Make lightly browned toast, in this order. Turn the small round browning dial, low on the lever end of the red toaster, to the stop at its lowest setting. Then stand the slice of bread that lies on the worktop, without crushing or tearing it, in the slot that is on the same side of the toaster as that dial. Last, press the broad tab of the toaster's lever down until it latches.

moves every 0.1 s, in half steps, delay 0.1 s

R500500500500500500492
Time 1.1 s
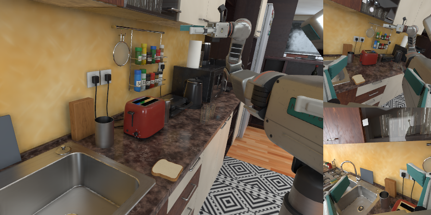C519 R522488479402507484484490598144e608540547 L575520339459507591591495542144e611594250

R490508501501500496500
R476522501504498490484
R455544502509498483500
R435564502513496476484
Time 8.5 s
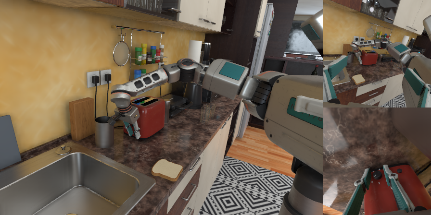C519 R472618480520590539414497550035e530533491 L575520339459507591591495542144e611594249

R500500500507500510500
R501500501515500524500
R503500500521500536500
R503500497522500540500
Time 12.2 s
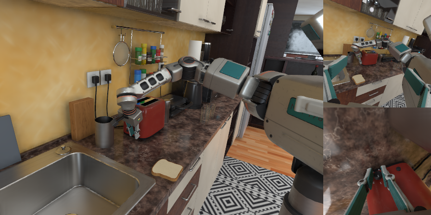C519 R472618479511589545414486550023e532531494 L575520339459507591591495542144e611594249

hold
R499498501
hold
hold
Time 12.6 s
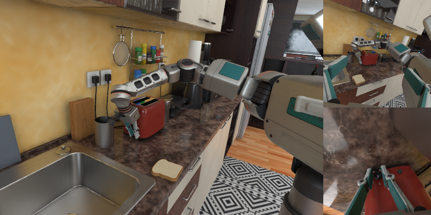C519 R472618479519590539413497550023e530534491 L575520339459507591591495542144e611594249

hold
R499498501500500500513
hold
hold
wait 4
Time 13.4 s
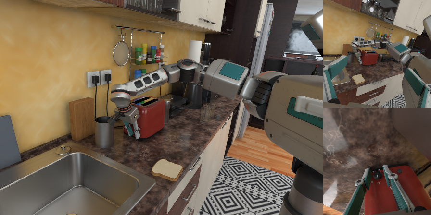C519 R471617480519590539413497550036e530534491 L575520339459507591591495542144e611594249

hold
R499494496
R493480484
R491464464501500501500
R501454438504498507500
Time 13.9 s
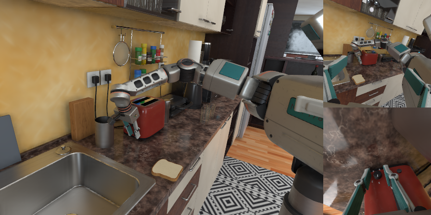C519 R471617479519590539413497550036e530533490 L575520339459507591591495542144e611594249

R521458416505496511508
R548476400505492517500
R571494392501490521538
R581510388495490521500
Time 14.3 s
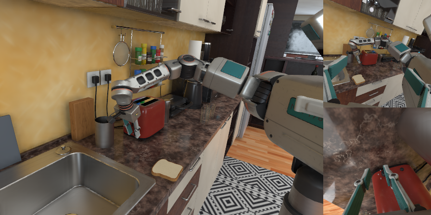C519 R473610467513590542413491548036e530528488 L575520339459507591591495542144e611594249

R587518386487488518540
R588522384477488514531
R591520387469490508540
R598514391460492502530
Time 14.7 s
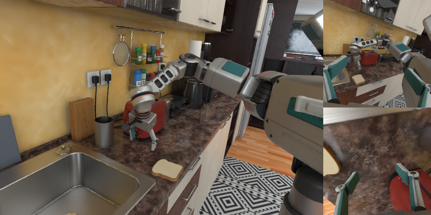C519 R489613446499593536411483542109e532529492 L575520339459507591591495542144e611594249

R601506400455494499500
R599500413455496496500
R586494428459498495500
R570492446468498492500
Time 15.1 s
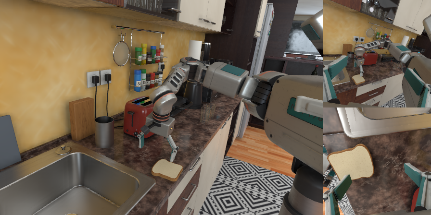C519 R505614430497599514409491542135e535534500 L575520339459507591591495542144e611594249

R549494464476498493500
R527496479
R513498490
hold
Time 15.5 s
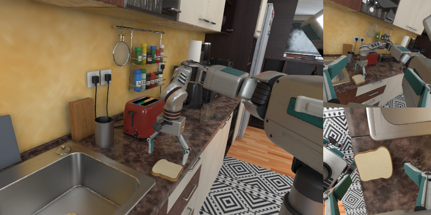C519 R513612424499600502409499541135e536536503 L575520339459507591591495542144e611594249

hold
hold
R500518500
R500534500497502500500
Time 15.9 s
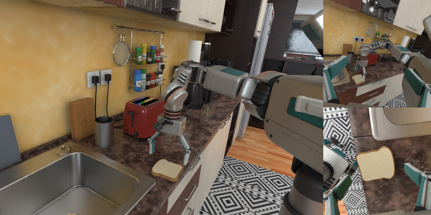C519 R513613424500600501409500541135e536537504 L575520339459507591591495542144e611594249

R500550500
R500556500
R500554500
R499546499
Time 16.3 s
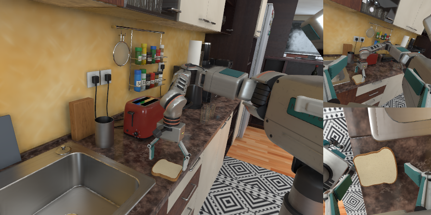C519 R513620423500600500409501542135e536540504 L575520339459507591591495542144e611594249

R499530499
hold
hold
R500500500499500501473
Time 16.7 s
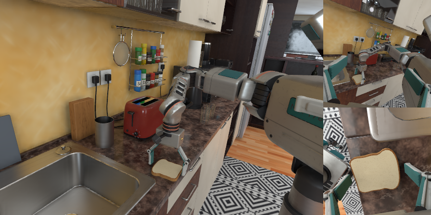C519 R513625423500600500409500542135e535543503 L575520339459507591591495542144e611594249

hold
hold
hold
hold
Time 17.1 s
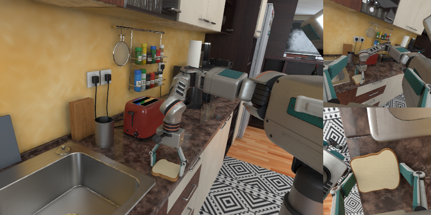C519 R513625423500600499409500542109e536543504 L575520339459507591591495542144e611594249

hold
R503500500
R516500499500504500500
R531500498500508500500
R547502497500512500500
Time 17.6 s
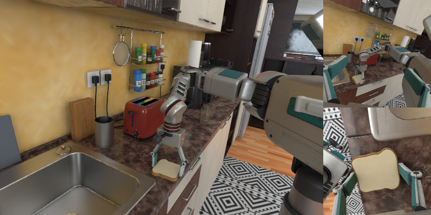C519 R514625423500600499410500543108e536543504 L575520339459507591591495542144e611594249

R555502497500512500500
R552500497501510499500
R544500497501508499500
R527500496
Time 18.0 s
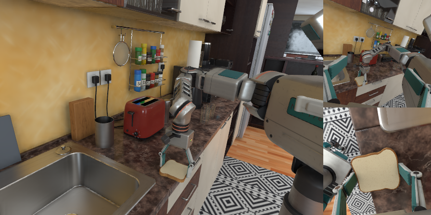C519 R523625423500600499413500549108e536544505 L575520339459507591591495542144e611594249

hold
hold
R503500500
hold
hold
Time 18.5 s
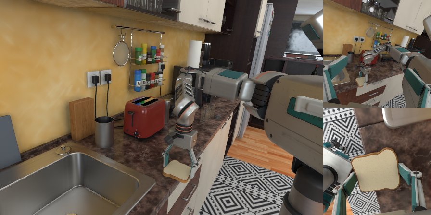C519 R525625422500600500413500550108e536544505 L575520339459507591591495542144e611594249

R500500500500500500523
hold
hold
hold
